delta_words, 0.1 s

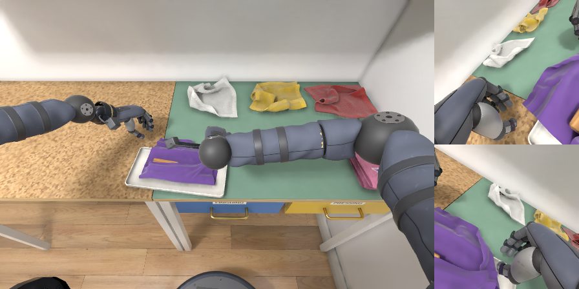R -24 540 401, -10 98 17, 14 -15 98, 16, tips 15 31 124, 21 62 125, 4 62 125, -13 63 121, -27 65 109. L -250 548 486, 18 98 2, -56 12 -82, 20, tips 15 -29 124, 21 -64 125, 4 -64 125, -13 -64 122, -27 -67 109. Base. Head 5 52. Camera 1402, 0 79 62, 100 0 0

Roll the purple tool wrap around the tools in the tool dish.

R left 15 down 2 away 2 tipaway 5 cw 6 tipright 4 close 1t500500500i500501501m500500500l500500500 L left 1 tipaway 0 open 1i500500500m499501500r500500500l500501500 B500500500
